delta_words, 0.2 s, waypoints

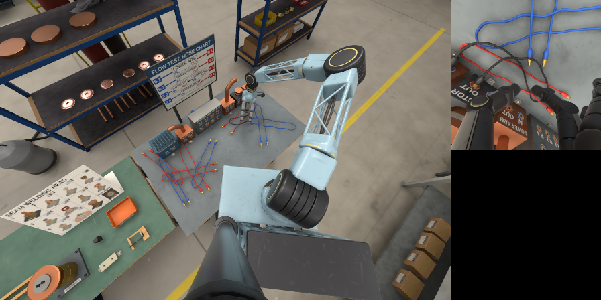R 162 941 739, -4 100 -5, -12 -6 -99, 22, tips 0 -24 176, 30 124 157, 0 21 178, -30 124 157. Base. Head 5 68. Camera 1057, 0 92 38, 100 0 0

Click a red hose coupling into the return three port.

R left 49 near 47 tipaway 3 ccw 15 tipright 1 close 1t500499500i500500500m500500500r500500500 B500500500 E499500
